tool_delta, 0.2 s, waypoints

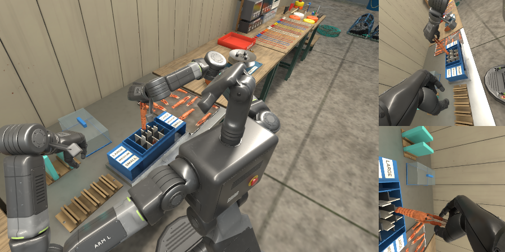R -159 588 778, 10 74 67, -99 0 14, 12, tips 16 27 124, 16 64 125, 7 44 65, -10 42 58, -21 40 53. L -298 572 434, 0 100 0, -20 0 -98, 10, tips 15 -29 124, 16 -65 126, 6 -43 74, -10 -40 66, -21 -40 59. Base. Camera 1753, 5 68 73, 100 -7 0

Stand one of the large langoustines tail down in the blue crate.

R527528472497495497488t500505499i501493498m500500500r500500500l500500500 L500500500500500500501t500500500i501500500m500500500r500499500l500500499 B500500500
